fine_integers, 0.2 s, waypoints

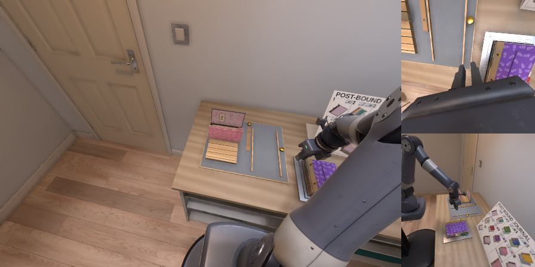R 463 -147 139, 12 15 -98, 38 -92 -9, 15. Base. Camera 16 170 731, 62 14 -77, 22 -97 0
46340,-14703,13928,-29514,-5758,-2302,1501,0,0,0

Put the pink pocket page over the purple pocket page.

47423,-11768,14766,-28478,-7807,-3002,1501,1,-8,1
